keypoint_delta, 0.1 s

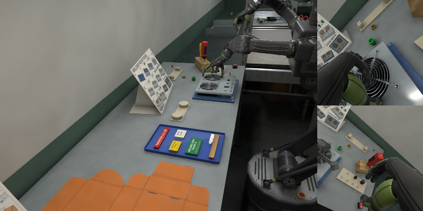R 532 357 1690, 0 100 2, -94 -1 35, 36, tips 15 21 124, 23 72 126, 6 72 125, -10 40 66, -22 39 59. L 344 625 1557, 0 100 -7, 94 -3 -35, 61, tips 14 -5 124, 19 -31 88, 4 -131 118, -9 -33 68, -19 -34 62. Base. Camera 690, -3 47 88, 100 7 0

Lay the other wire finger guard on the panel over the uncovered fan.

R500500500504500499496500502t500499500i500501500m500500500r500500499l500500500 L501497499495501501503500498t499497501i500500500m500500500r500500499l501500501 B500500500
